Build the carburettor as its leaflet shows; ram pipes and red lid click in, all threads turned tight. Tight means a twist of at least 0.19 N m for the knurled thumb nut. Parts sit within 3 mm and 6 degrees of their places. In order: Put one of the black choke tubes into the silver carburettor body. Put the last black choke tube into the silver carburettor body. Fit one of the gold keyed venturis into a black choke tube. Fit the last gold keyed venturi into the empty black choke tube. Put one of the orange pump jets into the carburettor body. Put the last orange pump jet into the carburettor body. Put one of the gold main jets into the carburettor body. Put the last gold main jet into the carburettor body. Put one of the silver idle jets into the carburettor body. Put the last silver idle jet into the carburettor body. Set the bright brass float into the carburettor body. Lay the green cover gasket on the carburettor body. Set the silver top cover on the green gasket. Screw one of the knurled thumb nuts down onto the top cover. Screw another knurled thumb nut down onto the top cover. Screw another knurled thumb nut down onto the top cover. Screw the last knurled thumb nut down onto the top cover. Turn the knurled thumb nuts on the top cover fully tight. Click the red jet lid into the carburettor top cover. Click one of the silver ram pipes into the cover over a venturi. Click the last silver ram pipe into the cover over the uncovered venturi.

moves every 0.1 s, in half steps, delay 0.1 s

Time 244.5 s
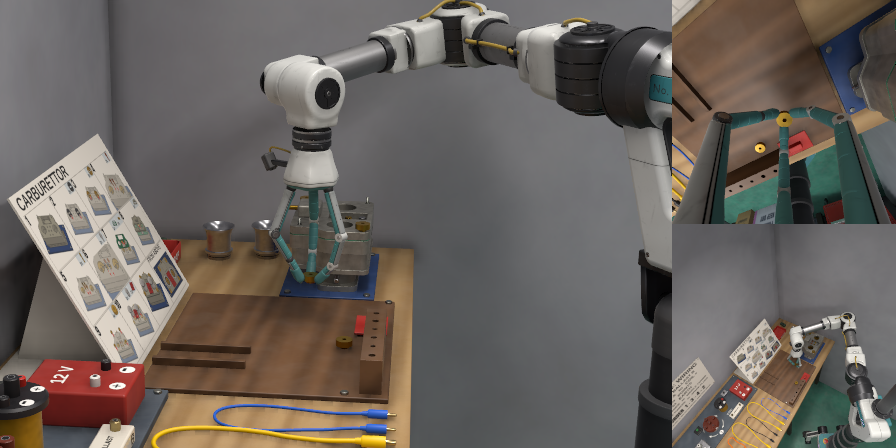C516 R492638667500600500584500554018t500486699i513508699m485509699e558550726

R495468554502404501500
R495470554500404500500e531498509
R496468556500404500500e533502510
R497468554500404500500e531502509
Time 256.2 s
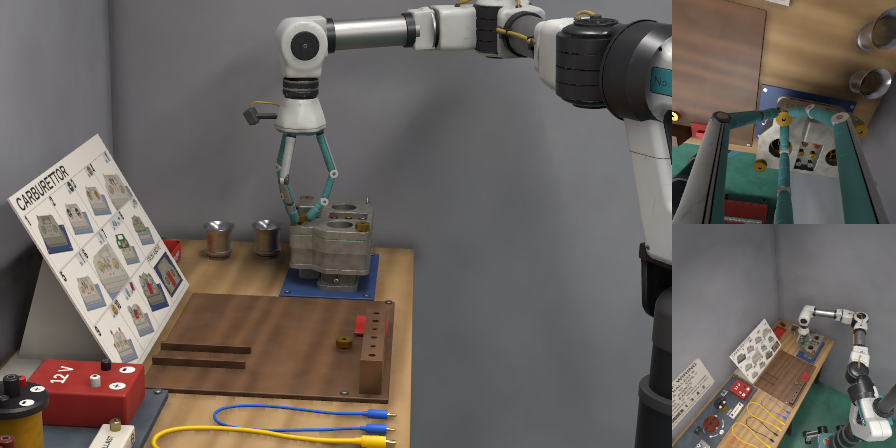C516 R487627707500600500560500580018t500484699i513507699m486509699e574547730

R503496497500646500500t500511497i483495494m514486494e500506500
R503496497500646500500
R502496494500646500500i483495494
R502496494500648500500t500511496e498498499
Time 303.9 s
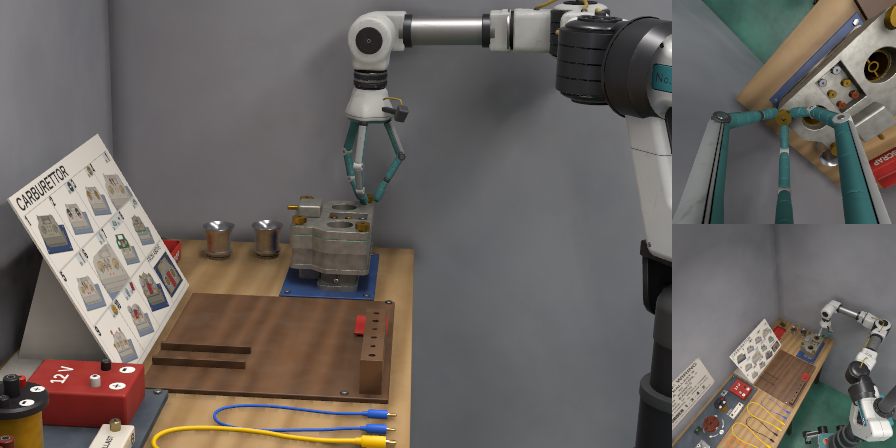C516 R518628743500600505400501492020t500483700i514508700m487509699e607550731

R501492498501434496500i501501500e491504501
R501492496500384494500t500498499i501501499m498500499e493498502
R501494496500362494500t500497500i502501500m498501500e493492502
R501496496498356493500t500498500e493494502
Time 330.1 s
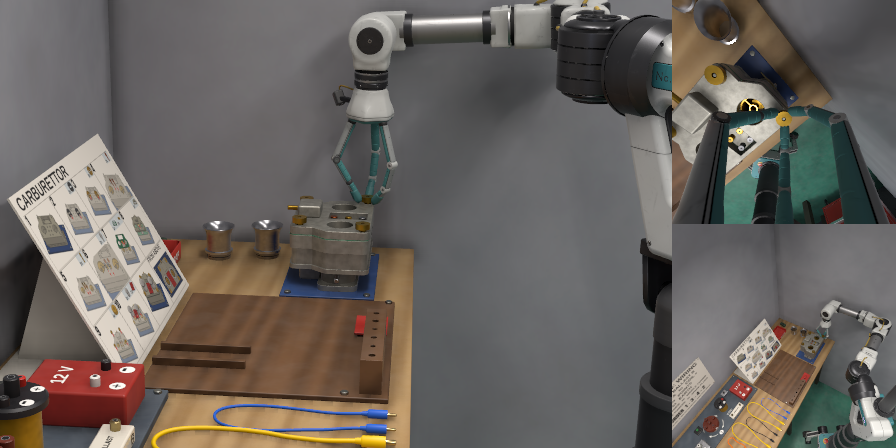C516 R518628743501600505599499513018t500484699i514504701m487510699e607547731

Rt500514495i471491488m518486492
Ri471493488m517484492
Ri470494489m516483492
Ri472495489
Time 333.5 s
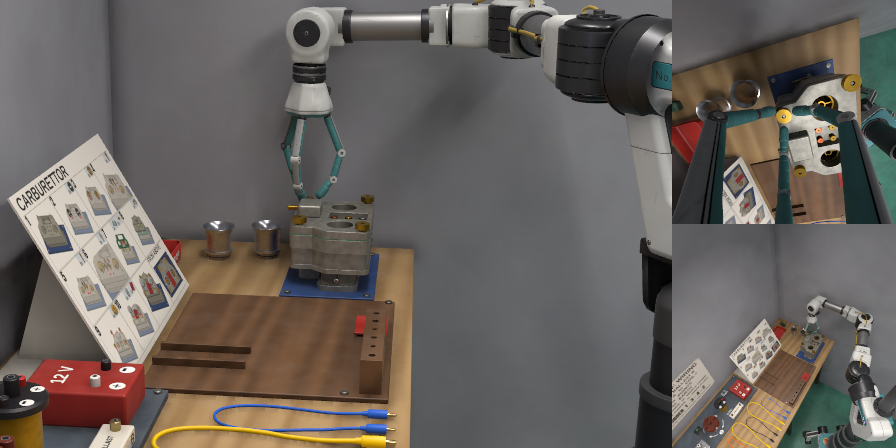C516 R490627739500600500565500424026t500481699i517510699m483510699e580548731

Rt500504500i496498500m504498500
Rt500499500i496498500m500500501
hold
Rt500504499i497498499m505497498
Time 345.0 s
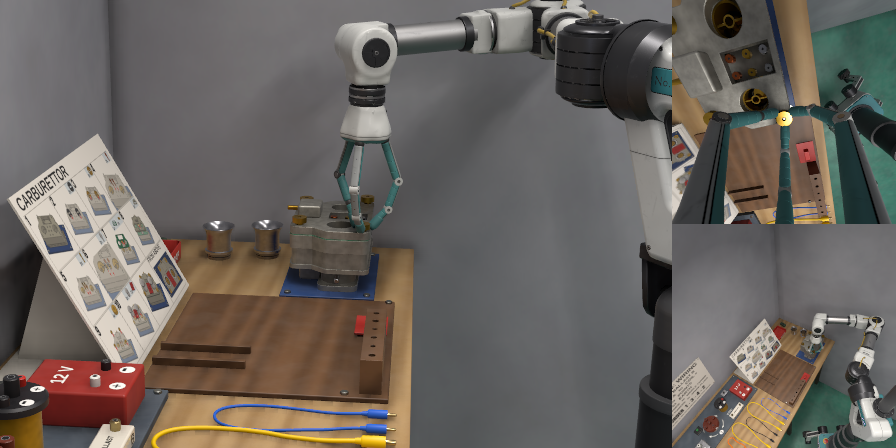C516 R514628699500600500552500415018t500485699i515506699m487509699e597548732

R501498498500614500500e496504501
R501498496500616500500i483496495m512487495
R501496496500616500500t500512496i480497494m513485494e500508500
R501496496500616500500t500514495i477497492m514482492
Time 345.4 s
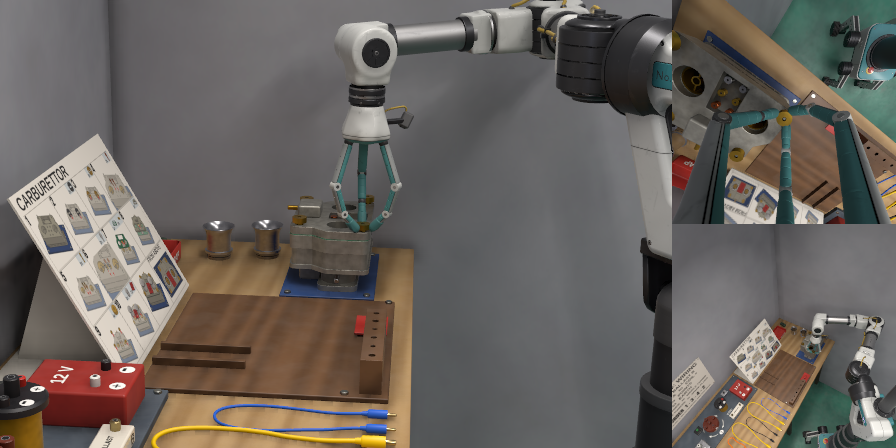C516 R514628699500600500485500401018t500485699i516505699m489511699e597548732

R501496498500594500500t500516494i475497491m515480491e502510501
R503496499500558500500m513479492
Rm512478492
Rm511477492
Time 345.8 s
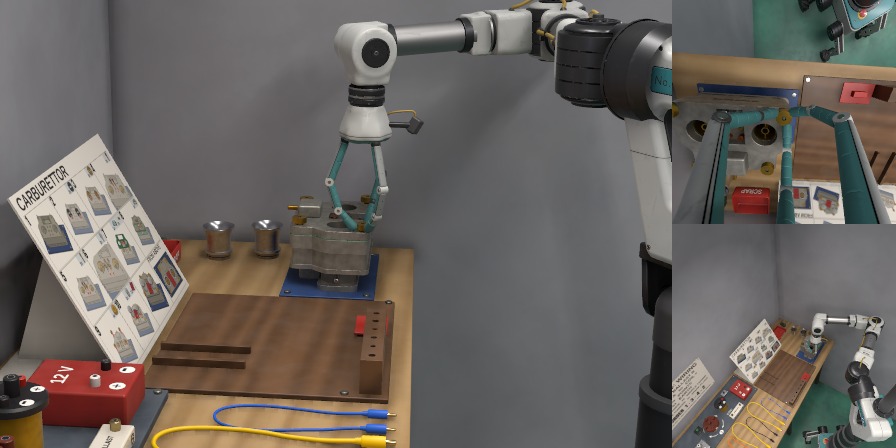C516 R514628699500600500446500416018t500485699i514507699m490512699e597549732

hold
Rt500516495m511476492
Rt500508498i488497497m507490497
Rt500500499i500500501m501500500
Rt500499500i501500500m499500500
Rt500498500i501501500m498500500
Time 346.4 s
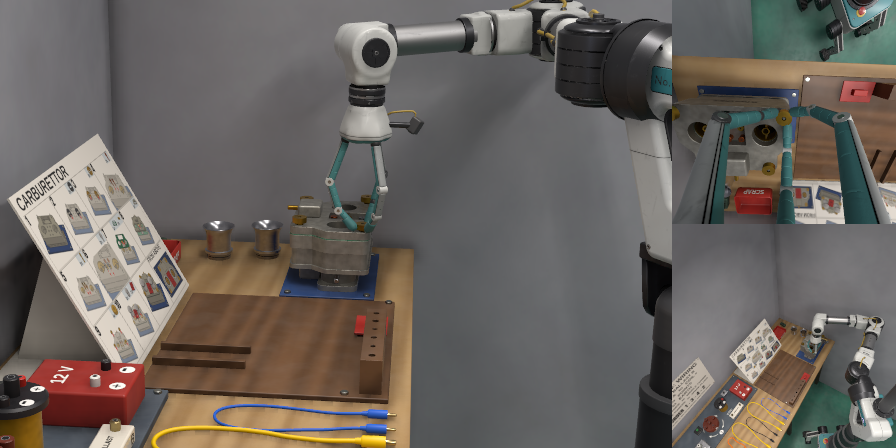C516 R514628699500600500446500416020t500483699i515507700m490513699e597549732

R501486498t500501500i499500499m500498499
R502470501t500500499i500500499m500499500
R503462516500494500500t500497500i502501500m497500500
R505468540500482500500i503502500m497500499
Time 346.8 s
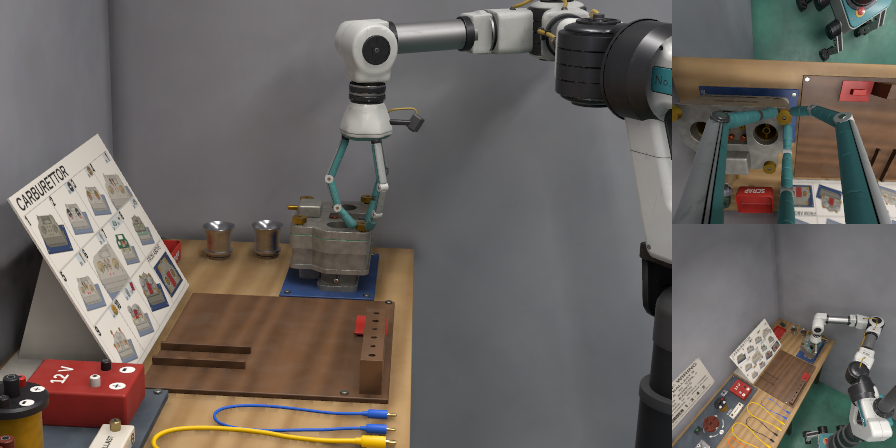C516 R514625699500600500446500416022t500483698i516507699m489513699e598548732

R507480573503470499500m495500500e524500498
R508490601504458499500i501502500m496499500e533502497
R511496621504450499500t500499501m496498501e536502496
R512498630505446498500i500501500e531498496
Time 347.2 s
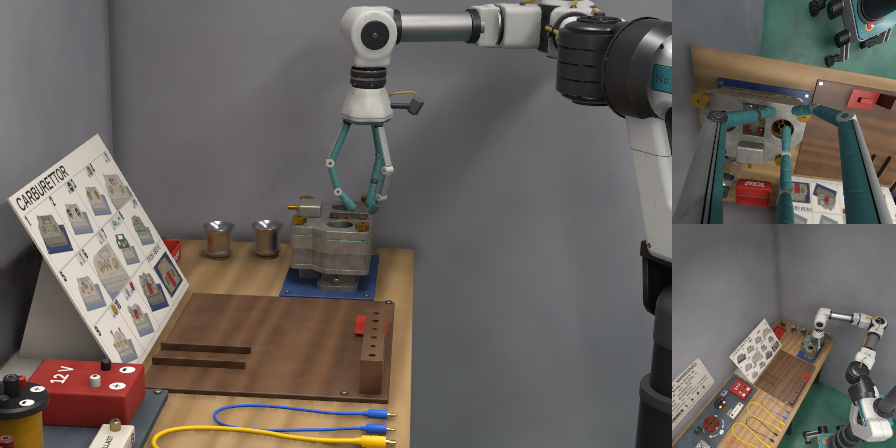C516 R515622713500600501463501407029t500479699i518510699m483512699e604548731

R513496628505446498500e522500497
R511496621505448498500
R510504600505458498500
R508514571504470499500
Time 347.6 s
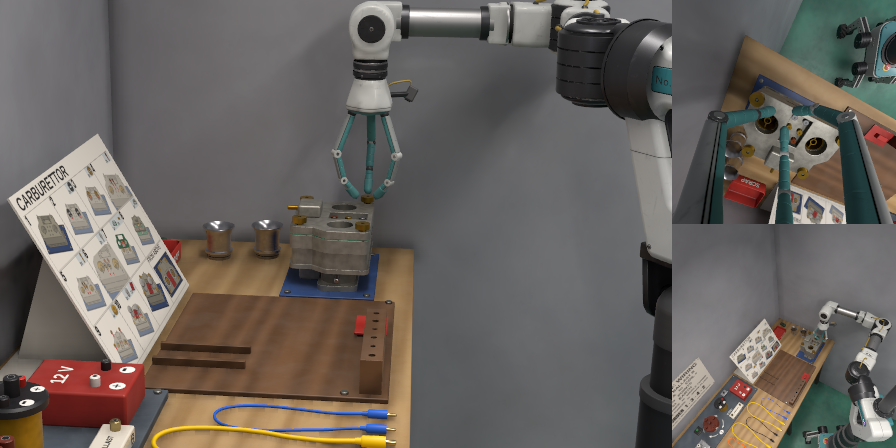C516 R517622735501600503494503400030t500479700i518510699m482511700e607547731

R503516537504482499500
R501510515
hold
hold
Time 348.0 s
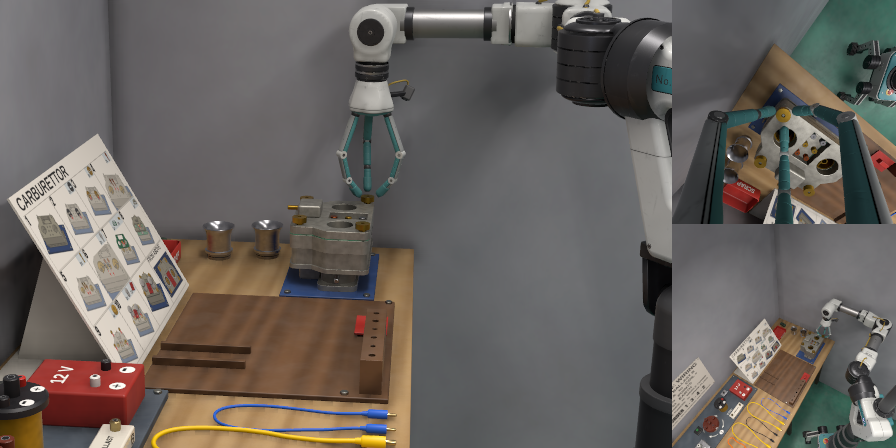C516 R518625743501600505505505400030t500479700i518510699m482511700e607547731

hold
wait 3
R498498495
hold
hold
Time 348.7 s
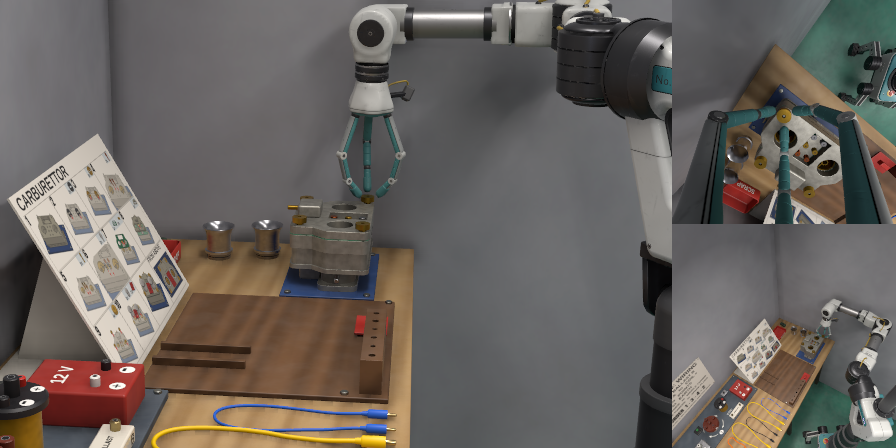C516 R518625743501600505505505400030t500479700i518510699m482511700e607547731

hold
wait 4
R501508498
R500518500497500501500t500504500i498499501m502498500
R500520500t500506500i497498501m504497500
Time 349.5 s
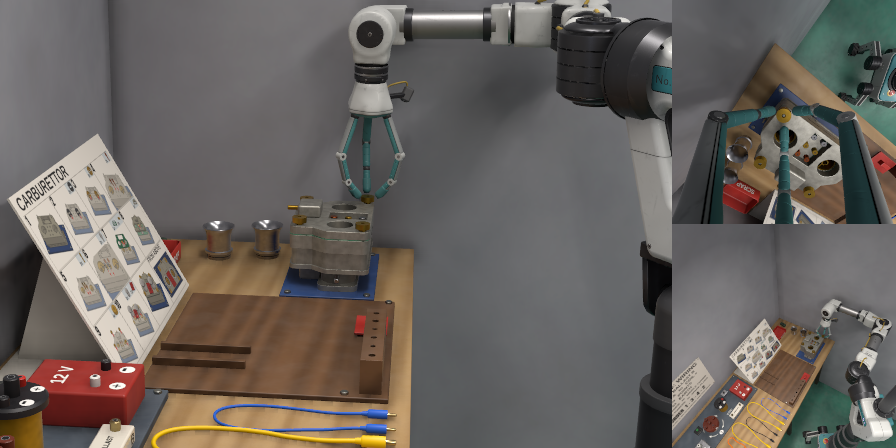C516 R518626743501600505505505400029t500479700i518510699m482511700e607548731

Rt500506500i496498500m504497500
Rt500506500i495497500m504497500
R499500496t500501500i495497500m501500500
Rt500507497i492496497m508496497e491510501
Rt500513495i485492494m516491494
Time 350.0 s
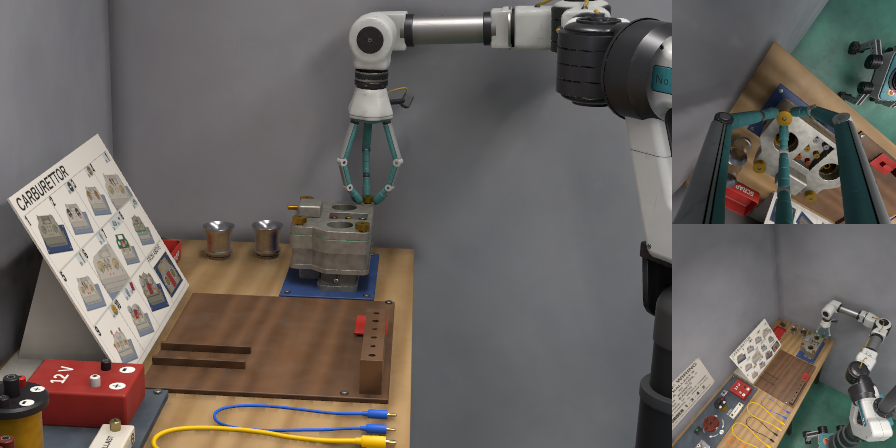C516 R518628743500600504505504400021t500484700i515508701m485509700e607548731

Rt500519493i479488490m522488491
Rm521489492
R501496496
R501496496500506500500
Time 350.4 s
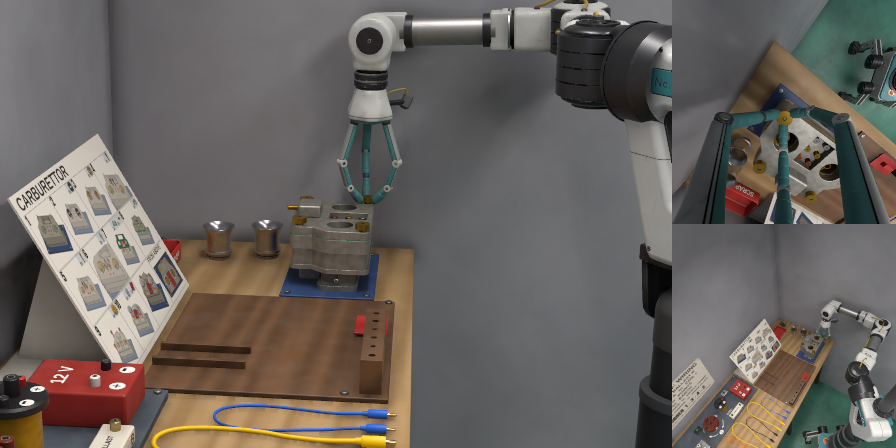C516 R518628743500600504505504400014t500487699i513508699m488505698e607549731

R501496496500540500500
R501496496501580503500e493506502
R502496494501608504500
R502498494501618504500e493512502
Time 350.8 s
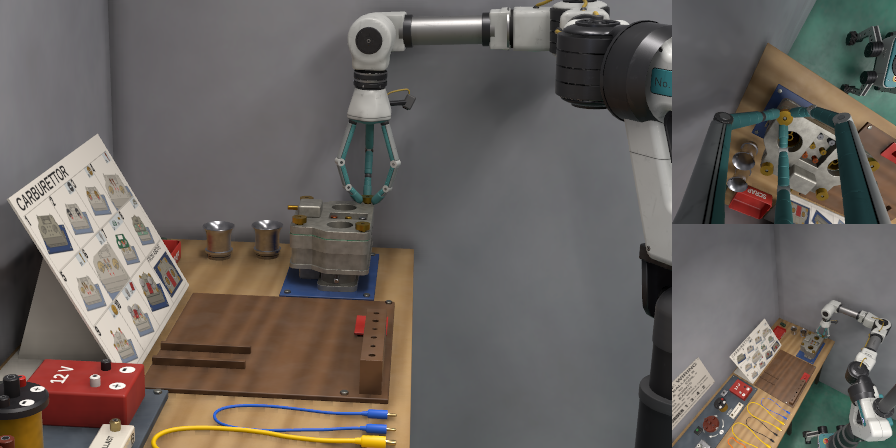C516 R517628743500600504476504403016t500487699i515508699m488507699e607549731

R502498494501620504500
R502498494501616504500e491510501
R500496494501582504500i478490491
Ri478493492m515490493
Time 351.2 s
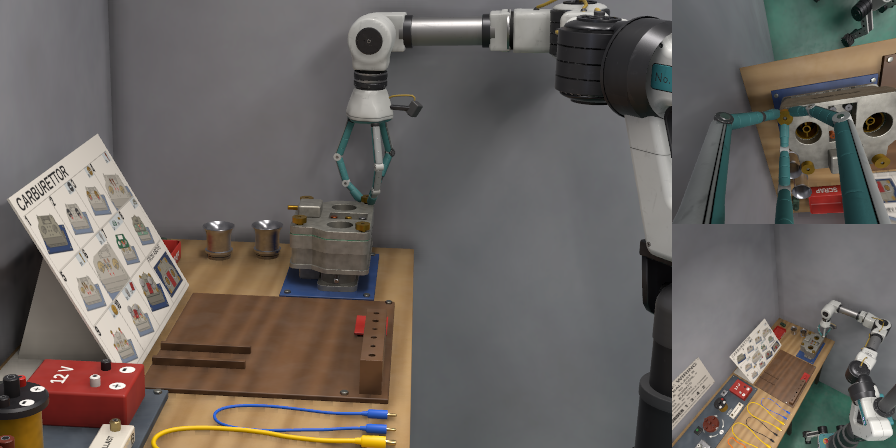C516 R518628743500600504419503441011t500489698i514505698m491506698e607550731

R501496492500514500500i479491493m516491493
hold
hold
R501496492i479490492
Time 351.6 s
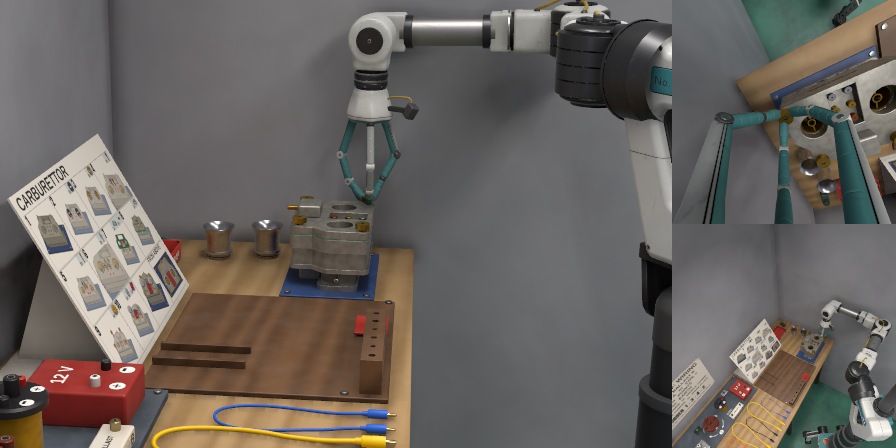C516 R517628744500600504413503450011t500489698i514506699m491504698e607550731

Rt500515495
hold
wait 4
Rt500514495i481489492m516494493
Rt500507498i491494497m508497497
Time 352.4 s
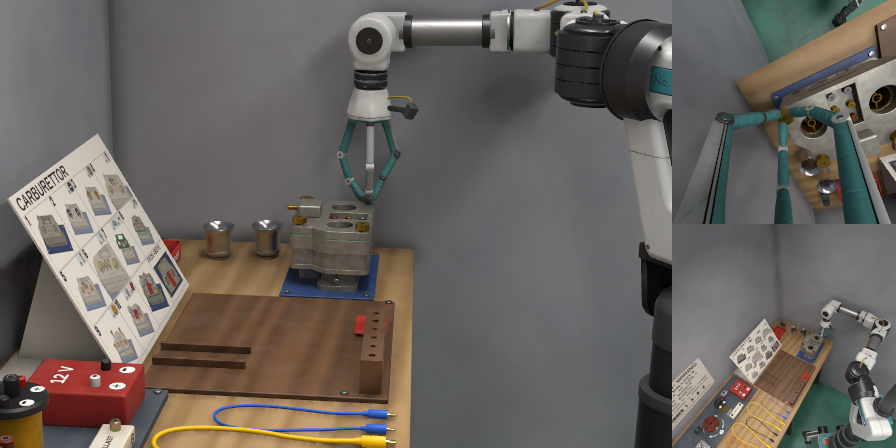C516 R518628743501600504413503450011t500489698i513507699m490504698e607550731

R501494492t500499500i501500500m501500500
Rt500499500m501500500
R500494494t500499500i502500500m500501500
R499484496t500499499i502501500m501501499
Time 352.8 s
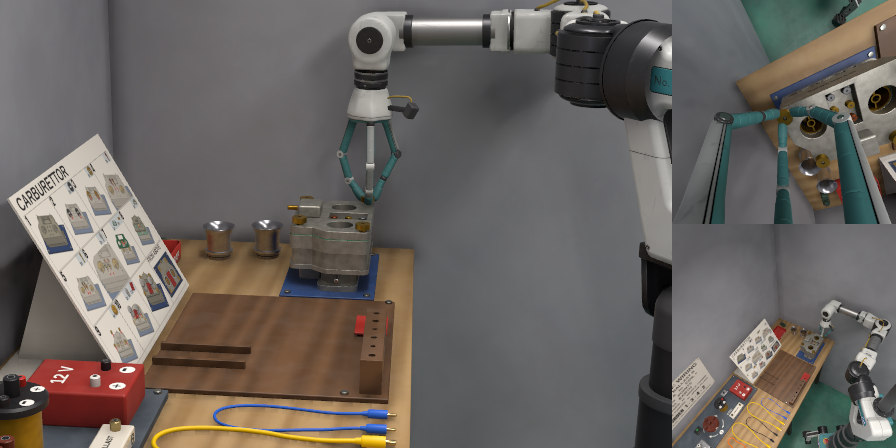C516 R518628743501600504413503450017t500486699i515507699m487504699e607550731

R499474496t500499499i503501500m500501499
R499474496t500493500i505504500m496505500
R499484496t500492500m494506500
Rt500494501i502502500m495505501
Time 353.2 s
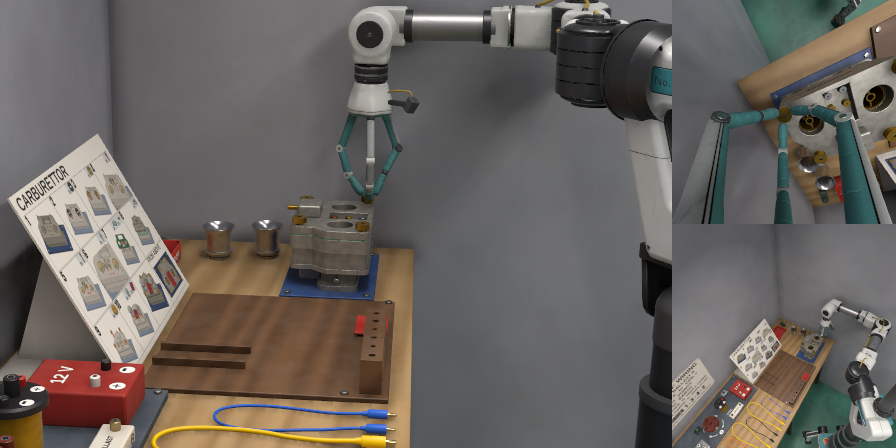C516 R518625743501600504413503450026t500481699i519510700m484508699e607548731

Ri500501500
hold
hold
hold
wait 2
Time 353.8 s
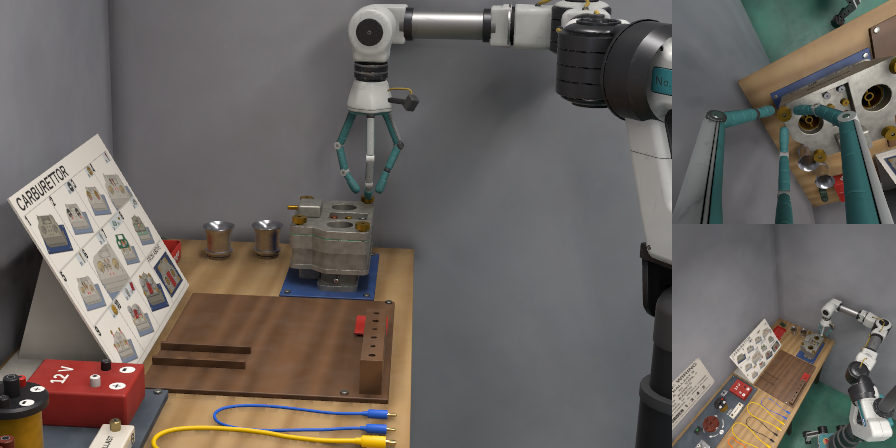C516 R518625743501600504413503450033t500477699i520512700m480512699e607548731

hold
R497484497500494500500t500503499i497498499m503498499
R491472497500486500500t500507498i490495497m509495497
R481472495498468499500t500502499i497498499m503498499
R470484493498450499500t500498501i502501501m497501501e466504505
R460494492499432497500e451508506
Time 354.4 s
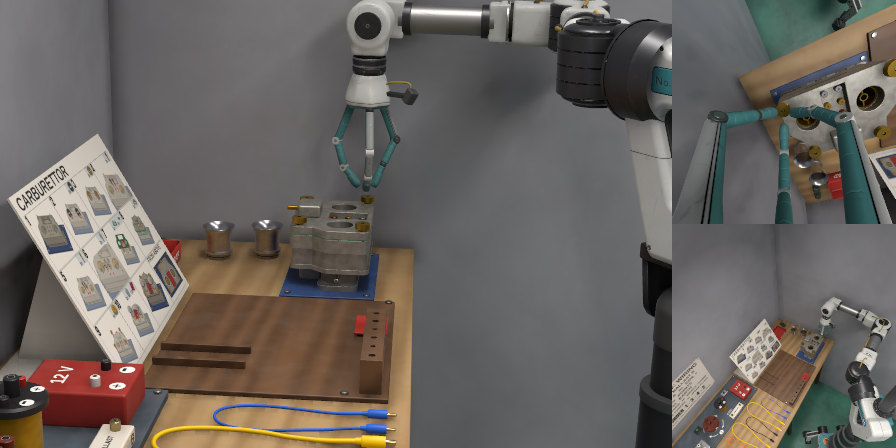C516 R516621742500600503420502440022t500481698i514508698m486508698e604547731

R452498491499418497500i503502501e445506505
R448500490499412497500e441504504
R448500490499410497500e439504503
R448502490498410499500e442506502
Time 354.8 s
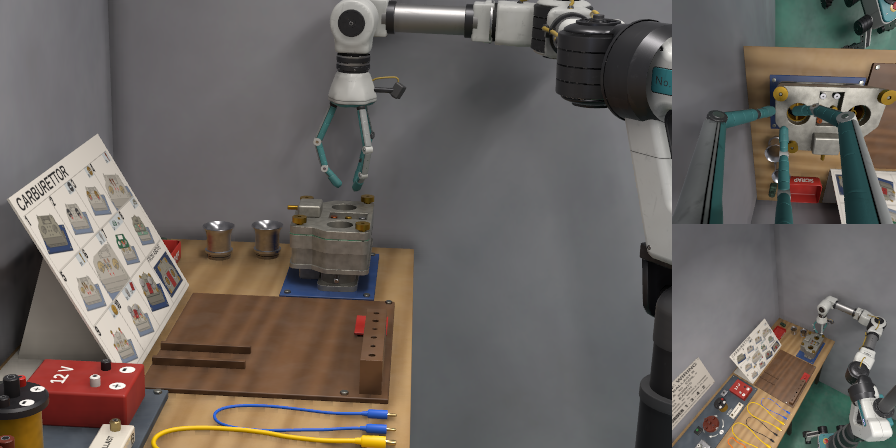C516 R507621741500600502457502410030t500478699i518511699m481510699e596548732

R448500490498410499500e442506500
R448502490498410499500e443504498
R450502490500412500500e441508498
R452500491500416500500
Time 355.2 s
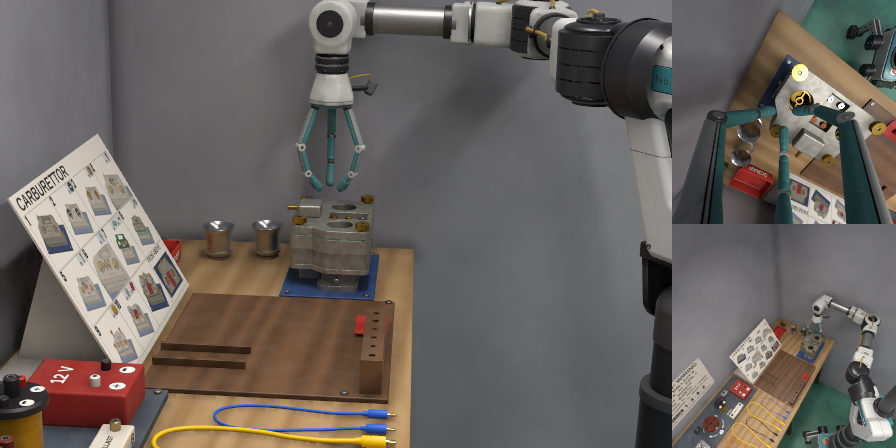C516 R498622740501600501511501401030t500478699i519511699m481510699e587549732

R458500491499424502500
R469508493499442502500
R479516494500462500500
R491514497500480500500
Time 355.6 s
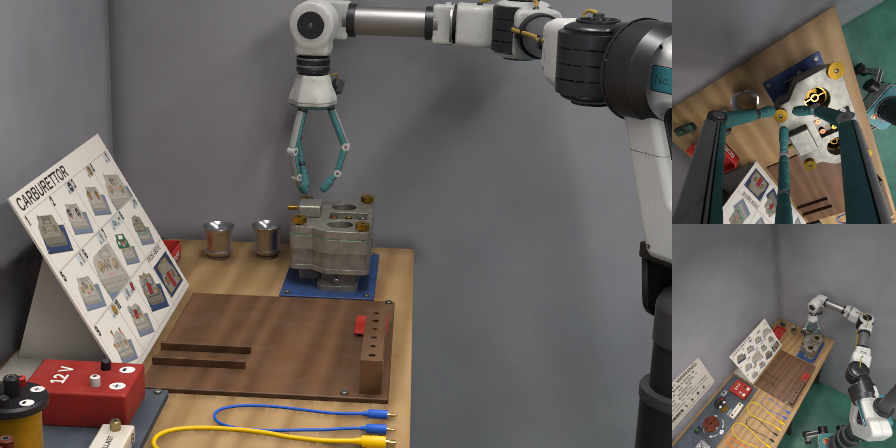C516 R491623739500600500551500414030t500478699i519511699m481510699e581549731

hold
hold
hold
hold
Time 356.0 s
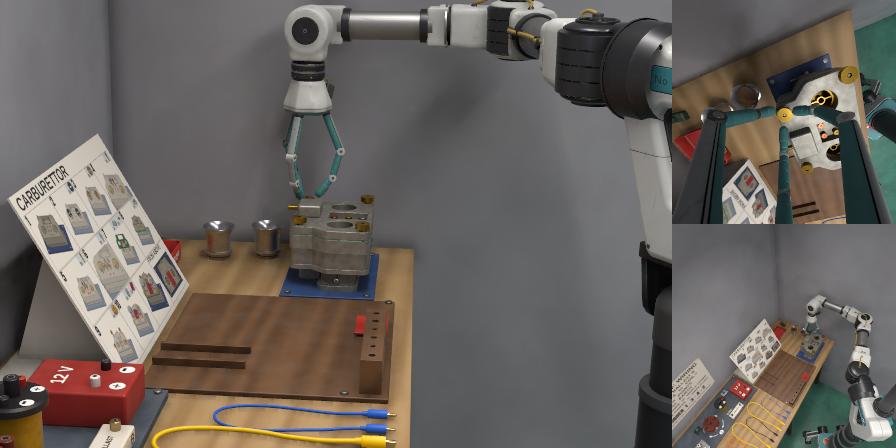C516 R490625739500600500556500417030t500478699i519511699m481510699e580549731

hold
hold
R503498499
hold
hold
hold
R503496497
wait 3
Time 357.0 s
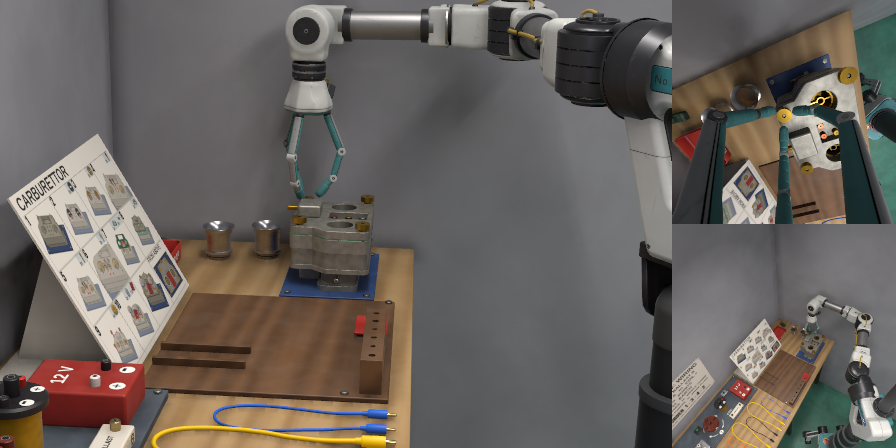C516 R490625739500600500556500417030t500478699i519511699m481510699e580549731

R501510496
R501520496t500503500i498499500m502499500
R501520496t500505500i496498500m504498500
Rt500505500
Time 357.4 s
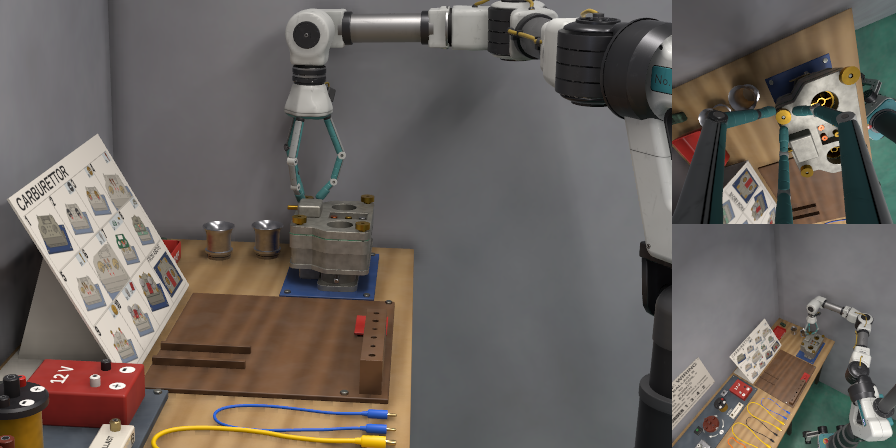C516 R490628739500600500556500417026t500481699i517510699m483510699e580549731

R501502498t500505500i496498500m504498500
Rt500501500i496498500m504498500
Ri500499500m501500500
Rt500507497i492495497m508496497
Rt500514495i485491494m515491494
Rt500517494i479488491m520488491
hold
R503496497500506500500
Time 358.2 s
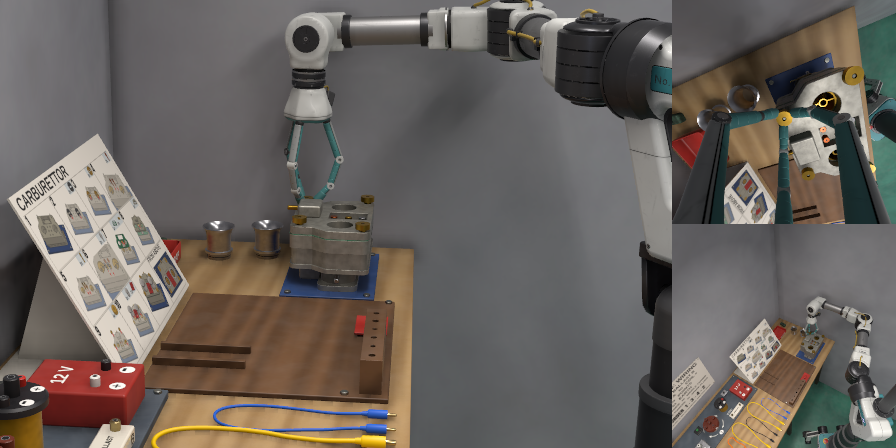C516 R490628739500600500556500417018t500485699i513508699m486507699e580549731

R503496497500534500500e492508499
R503496497500566500500m520490493
R503496497500590500500
R505496498500598500500i479490492m517488493e492504499
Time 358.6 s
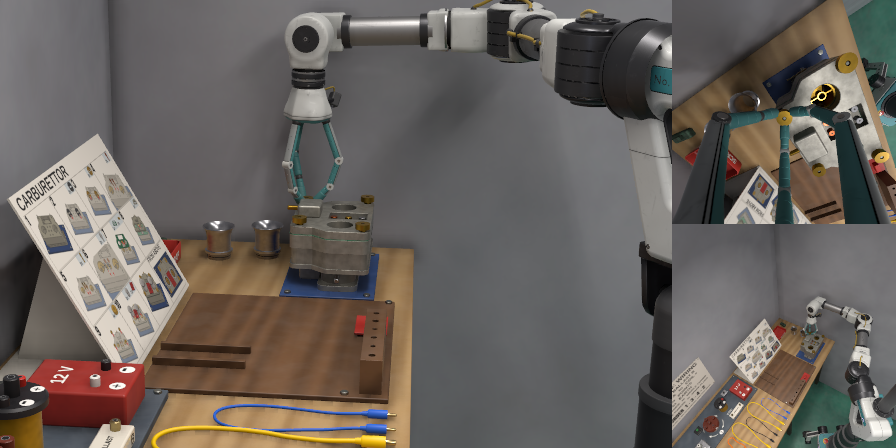C516 R490628739500600500528500404018t500485699i515506699m489509699e580549731

R505496498500602500500i477492492m515487493
R505496498500596500500
R501496496500568500500t500513496i480499494m511484494
Rt500511497i482503495m508481495
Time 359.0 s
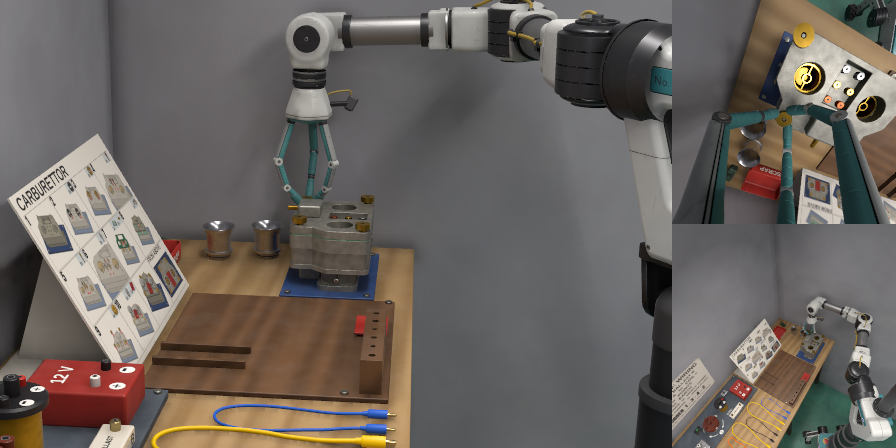C516 R490628739500600500473500404017t500486698i514501699m490513699e580549731

Rt500512496i479504494m508478493
Rt500514495i477504493m510476492
Rt500515495i475504492m511475491
Rt500512496i485497494m512487494
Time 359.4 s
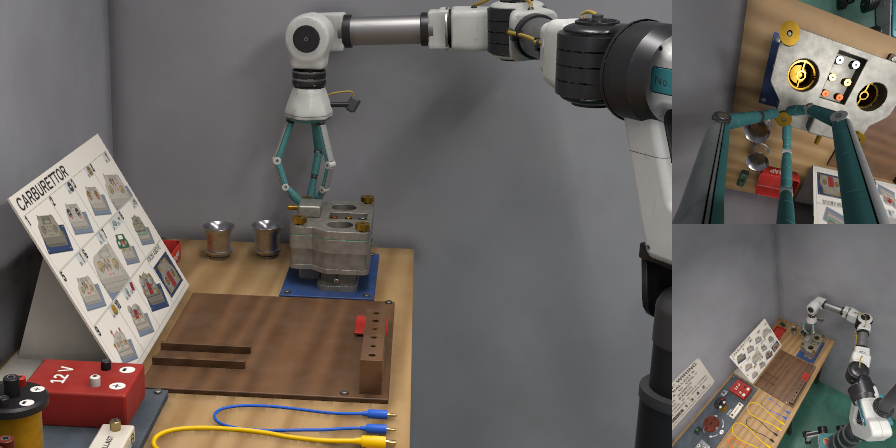C516 R490628739500600500469500405017t500485699i514502699m489512699e580549731

Rt500504499i494501499m504494499
Rt500499500i501500500m500501500
R501494496t500498500i501501500m499500500
R501492496t500501500i499501500
R501478496500498500500t500501500i499501500m499500500
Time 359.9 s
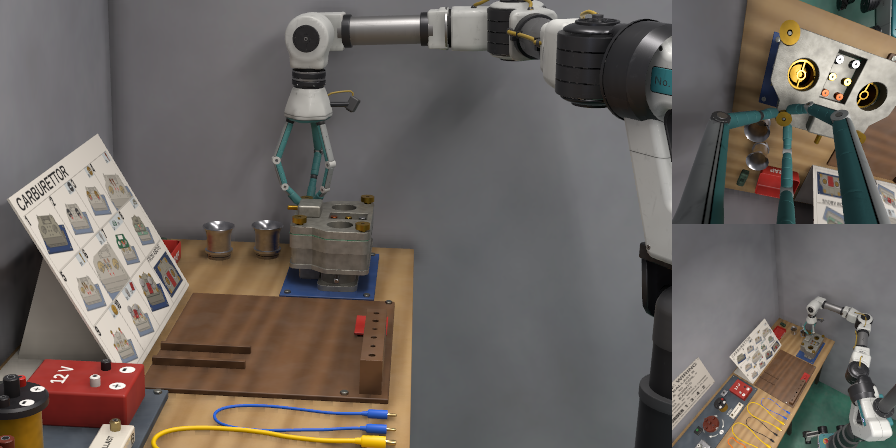C516 R490628739500600500469500405022t500483699i517502699m488513699e580549731

R501464492500492500500t500497500i502502500m497502500e492504499
R499456480500474500500i503502500e496504499
R500460466500454500500i504504500m497500500
R498472452500432500500t500498500i501505500m497498500
